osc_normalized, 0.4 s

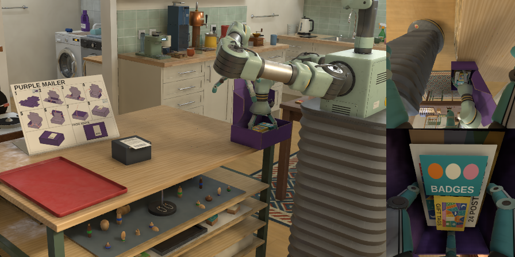R 467 -27 931, 0 0 -100, -86 51 0, 125, tips 0 -69 149, 64 44 146, -55 34 146. L 378 244 1169, 0 -21 -98, 87 49 -10, 142, tips 0 109 127, 95 -55 129, -95 -55 129. Base. Camera -669 1713 1587, 63 -71 -30, -74 -67 3

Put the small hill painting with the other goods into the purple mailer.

[-0.003, -0.002, -0.100, 0.000, 0.000, 0.000, -0.54, 0.000, 0.000, 0.000, 0.000, 0.000, 0.000, 0.000, 0.000, 0.000, 0.000, 0.000, 0.000, 0.000, 0.000, 0.000, -1.00, 0.000, 0.000, 0.000, 0.000, 0.000, 0.000, 0.000, 0.000, 0.000, 0.000, 0.000, 0.000]
